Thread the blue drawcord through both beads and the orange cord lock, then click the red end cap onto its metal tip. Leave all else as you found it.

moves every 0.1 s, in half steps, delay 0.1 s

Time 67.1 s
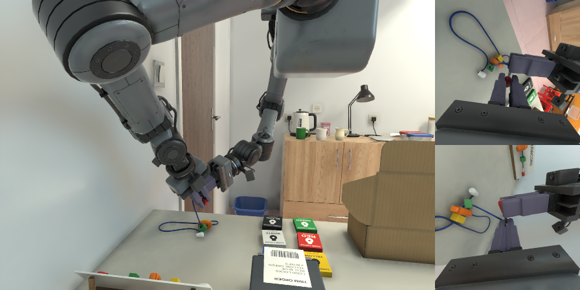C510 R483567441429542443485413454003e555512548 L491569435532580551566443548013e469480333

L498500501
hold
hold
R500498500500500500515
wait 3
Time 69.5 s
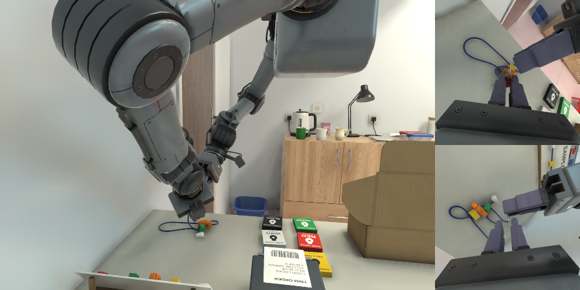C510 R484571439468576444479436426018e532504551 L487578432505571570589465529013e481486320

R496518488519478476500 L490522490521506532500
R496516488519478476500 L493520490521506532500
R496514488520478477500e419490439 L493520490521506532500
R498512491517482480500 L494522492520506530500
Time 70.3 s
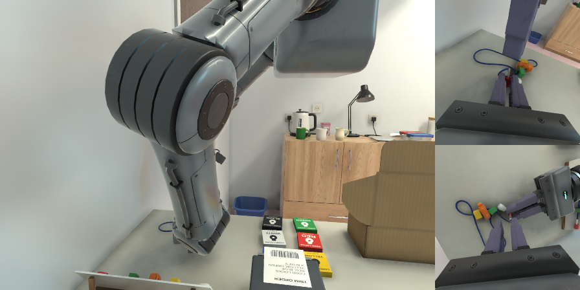C510 R483577435505592461486462409018e505503531 L484588429486546588599499516013e492498319

R502512493 L497508500
R503514490
R501512494 L497508500496498501500
R499508498
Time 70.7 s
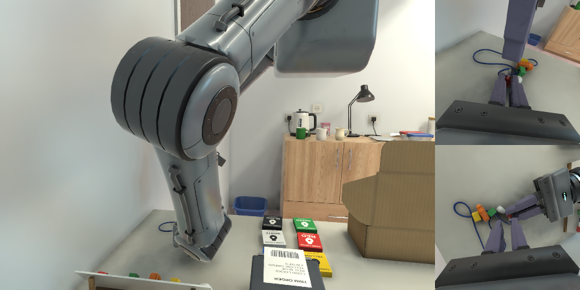C510 R483579433505592461486462409018e505504529 L484589429487544589599500515013e492498320

hold
hold
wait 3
R500498503
hold
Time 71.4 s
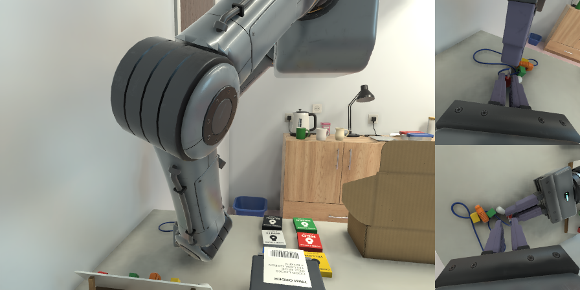C510 R483580433505592461486462409018e505504529 L484589429486544589599500515013e492498320

hold
hold
R500500500500500500482
hold
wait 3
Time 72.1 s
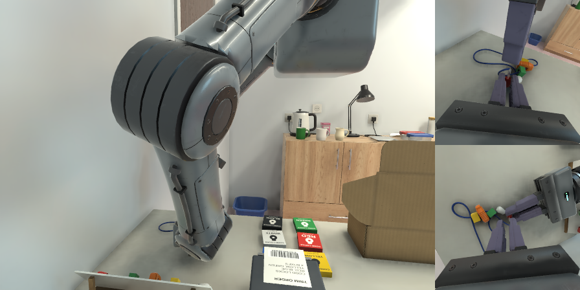C510 R483580433505592461486462409006e505504529 L484589429486544589599500515013e492498320

hold
R499502498
R499508496502502499500
R499512496
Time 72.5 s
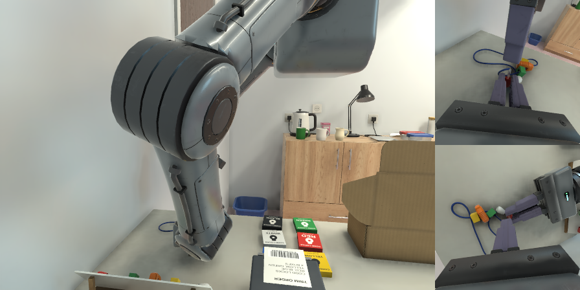C510 R483580433505592461486462409000e505504529 L484589429486544589599500515013e492498320

R500512497
R500508497
R502508496
R503506498
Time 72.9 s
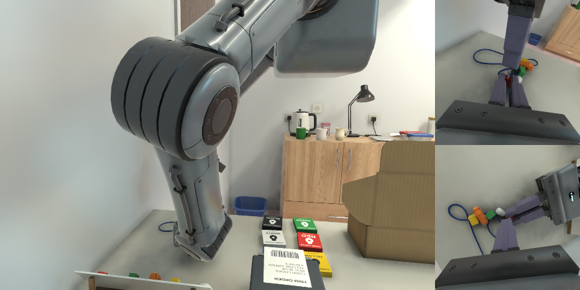C510 R483582432505592462485463408000e505505527 L484589429486544589599500515013e492498320

R503506498
R505508496
R506510495
R508512494
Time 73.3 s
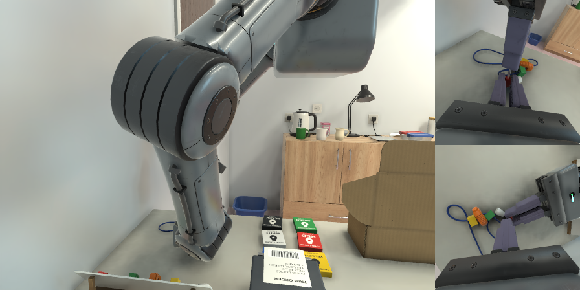C510 R483583432505592461485462408000e505506527 L484589429486544589599500515013e492498320

hold
hold
hold
R510516493
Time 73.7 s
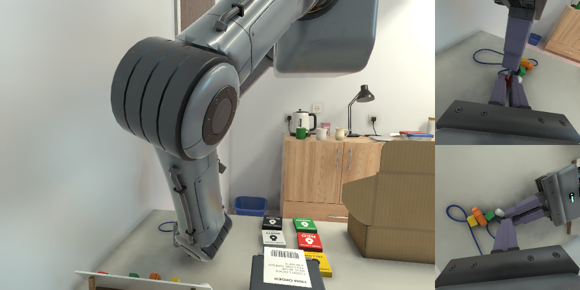C510 R483583432505592461485462409000e506506527 L484589429486544589599500515013e492498320

R511520492
R512524493
R514524492
hold
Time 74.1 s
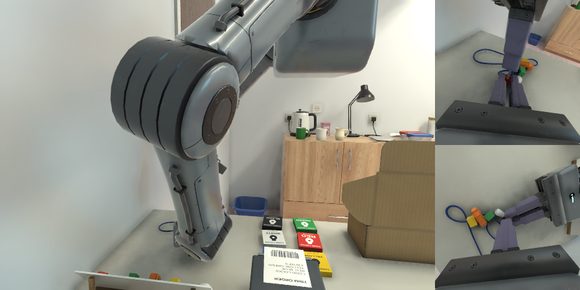C510 R483583431504592461485462409000e506506527 L484589429486544589599500515013e493498320

hold
R510518493
R505510496
R502504499
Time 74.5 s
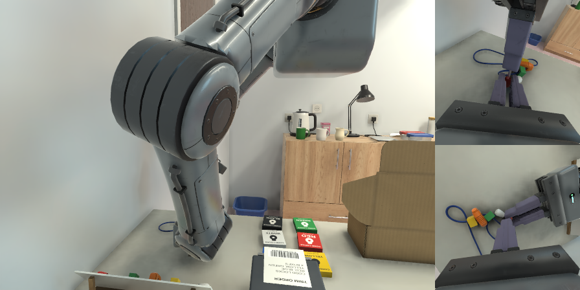C510 R483583431505592461485462409000e506506527 L484589429486544589599500515013e493498320

R498498501
R498494501
R498494501
R498496501
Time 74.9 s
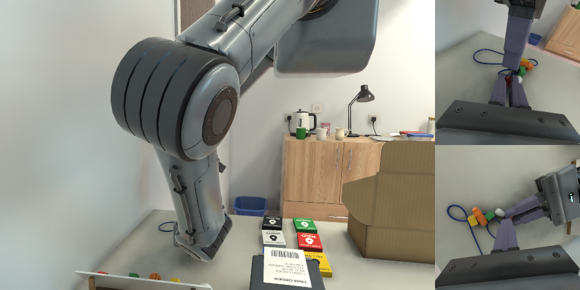C510 R483582432505592461485463408000e505506527 L484589429486544589599500515013e492498320

hold
hold
hold
R498500501500500500526
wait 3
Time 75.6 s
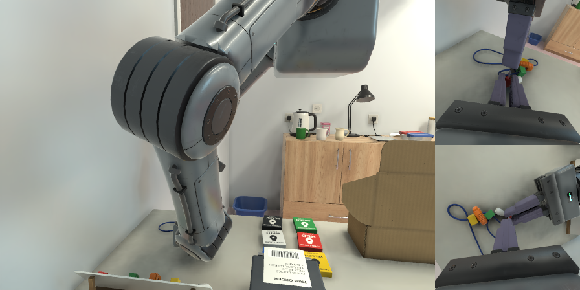C510 R483582432505592461485463408000e505505527 L484589429486544589599500515013e492498320

hold
hold
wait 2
R502502499
R501508494
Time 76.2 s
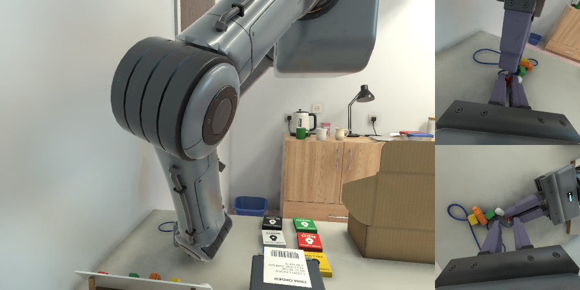C510 R483582432505592462485463408026e505505527 L484589429486544589599500515013e492498320

R500510493
R499510496
R500506497
hold
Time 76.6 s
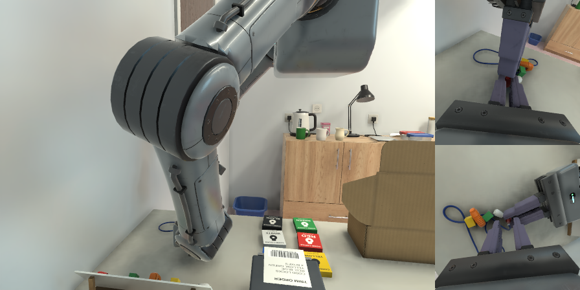C510 R483584430505592462485463408026e505506526 L484589429486544589599500515013e492498320

hold
hold
R498500501500500500474
hold
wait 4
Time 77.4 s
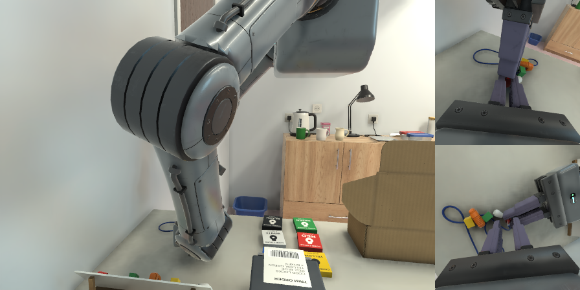C510 R483584430505592461485463408018e505506525 L484589429486544589599500515013e492498320

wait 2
R501500504
R501496504
R499494506
hold
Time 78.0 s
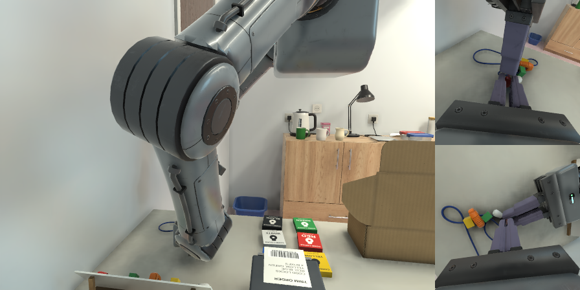C510 R483584430505592461485462409004e505506526 L484589429486544589599501515013e492498320

hold
hold
R501494502500500500526
hold
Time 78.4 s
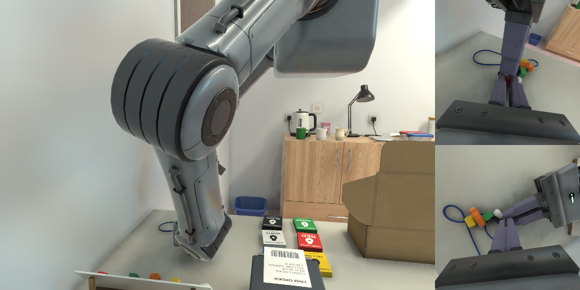C510 R483584431505592462485463408004e505506526 L483589429486544589599501515013e492499320

hold
hold
hold
hold
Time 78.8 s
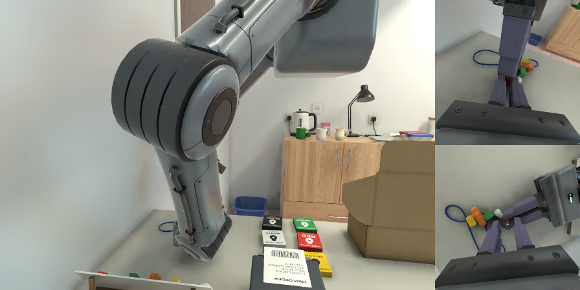C510 R483583431505592462485463408030e505506526 L483589429486544589599501515013e492499320

R500498500
R499484506
R500466517e493480520
R507448542 L499506496490500497500
R518438567 L499502498482500496500
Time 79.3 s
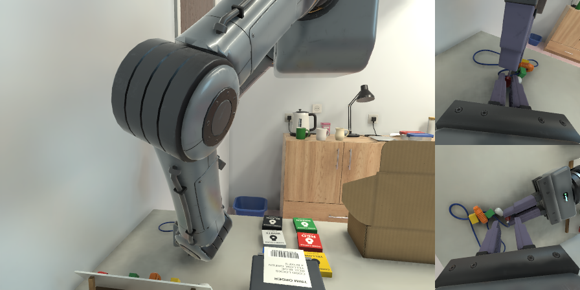C510 R483579433505592462485463408030e505504528 L483589429486544589599501515013e492499320

R526438581 L500500503472500496500e471476502
R526444583 L499498506465500494500
R519458566 L499498506462500493500
R514474542 L499500506461500495500
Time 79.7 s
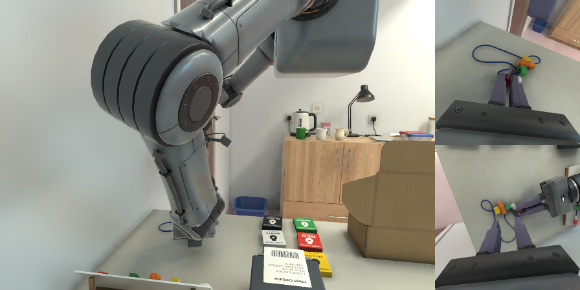C510 R488566449505592462485463408030e510496544 L483589430488560579599500516013e487494321

R509488518 L501500502461500495500
L498500501462500493500
L498502501462500493500
L498504501461500495500
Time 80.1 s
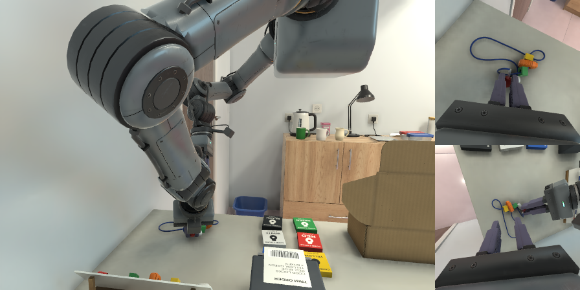C510 R490562455505592462485463408030e513493550 L483589431491581558599500516013e480491326

L500506503461500495500
L501508502460500493500
L501510502461500492500
L501510502462500493500
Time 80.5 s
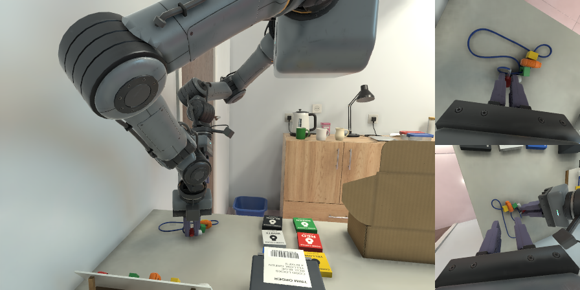C510 R490562455505592462485463408030e513493549 L483589430494594533599500515013e470490340

L502510503470500497500
L502512503480498497500
L501512502490498497500
hold
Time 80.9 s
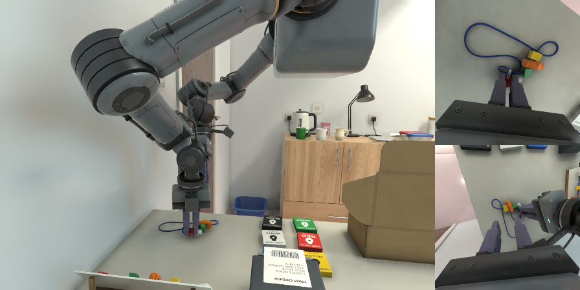C510 R490562455505592462485463408030e513493549 L483589431498599512599500515013e466491356

hold
hold
hold
hold
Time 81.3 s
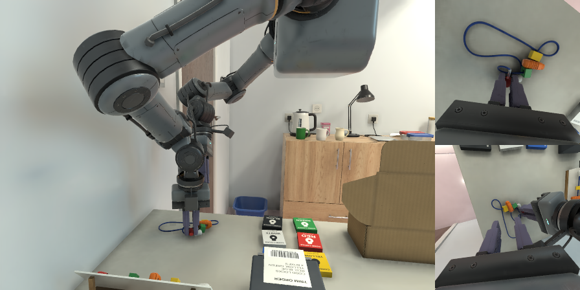C510 R490562455505592462485463408030e513493549 L483589431499599510599500515013e465491357

L502512503500498500521
hold
hold
L503512500
L507512502500500500500
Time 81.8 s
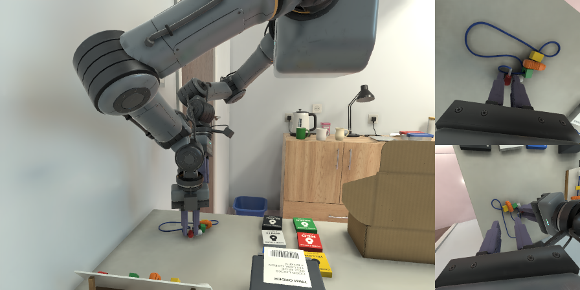C510 R489562455505592462485463408030e513493549 L482589430498599510599500516025e465491357

hold
L515504504
L514488502
L514464495506500505500
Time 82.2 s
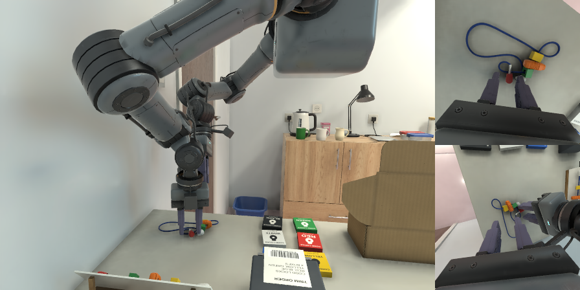C510 R490562455505592462485463408030e513493549 L483588431498599510599500515034e465490357

L515438484516500515500
L521430474523500520500
L525432473525500523500
L523442480523500520500e522478423
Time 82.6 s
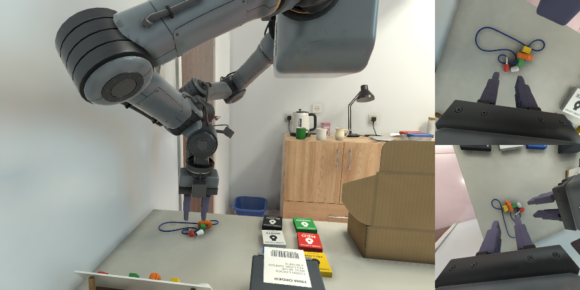C510 R490562455505592462485463408030e513493549 L486575427486596523598510516034e466486347

L516460485515500514500
R498500501 L508476491509500508500
hold
hold
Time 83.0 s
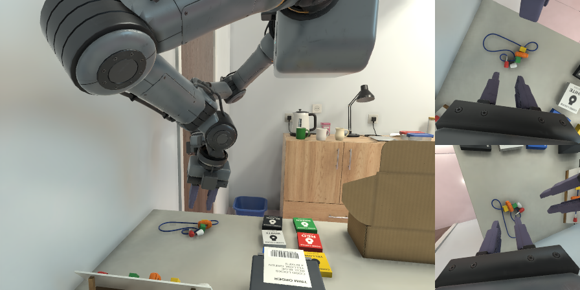C510 R490562455505592462485463408030e513493549 L489567424477592532597518517034e470483334

hold
hold
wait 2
L501502502
hold
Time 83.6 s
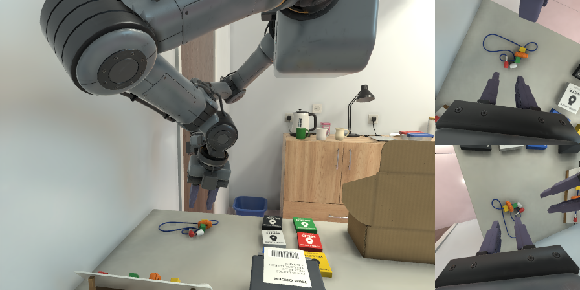C510 R490562455505592462485463408030e513493549 L489567424477592532597518517034e470483334

hold
hold
hold
hold
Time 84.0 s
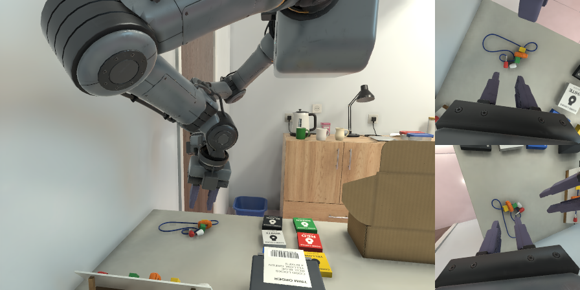C510 R490562455505592462485463408030e513493549 L489568424477592532597518517034e470483334

hold
hold
hold
hold
